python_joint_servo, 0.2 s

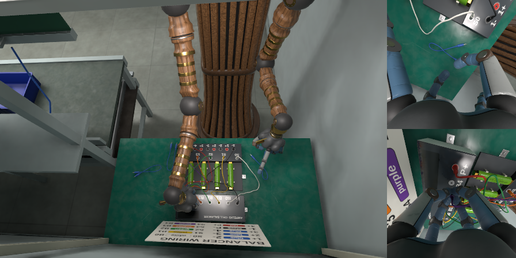R joints -12 40 30 52 -10 -92 -158, 794 -219 147, -3 16 -99, -84 54 11, 5, tips 0 -11 180, 13 0 180, -3 14 181, -13 1 180. L joints 44 -11 -41 117 1 -99 66, 515 186 171, 17 -13 -98, -34 -94 7, 22, tips 0 21 163, 146 0 157, 0 -21 163, -145 0 159. Torso joints 623. Base. Camera 934 -63 1466, -39 -11 -92, -4 99 -10
right.servo_j([-0.209, 0.698, 0.525, 0.909, -0.178, -1.598, -2.763])
right.gripper.move(0.005)
right.move_thumb(0.000, -0.011, 0.180)
right.move_index(0.013, 0.000, 0.180)
right.move_middle(-0.003, 0.014, 0.181)
right.move_ring(-0.013, 0.001, 0.180)
left.servo_j([0.765, -0.189, -0.708, 2.043, 0.021, -1.734, 1.159])
left.gripper.move(0.022)
left.move_thumb(0.000, 0.021, 0.163)
left.move_index(0.146, 0.000, 0.157)
left.move_middle(0.000, -0.021, 0.163)
left.move_ring(-0.145, 0.000, 0.159)
torso.move(0.623)
base.move(0.000, 0.000, 0.000)

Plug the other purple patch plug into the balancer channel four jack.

right.gripper.move(0.000)
right.move_thumb(-0.002, 0.004, 0.171)
right.move_index(-0.004, 0.007, 0.170)
right.move_middle(0.005, -0.012, 0.165)
right.move_ring(0.007, -0.004, 0.168)
left.servo_j([0.760, -0.240, -0.674, 2.068, -0.093, -1.789, 1.205])
left.move_index(0.147, 0.000, 0.156)
left.move_ring(-0.147, 0.000, 0.157)
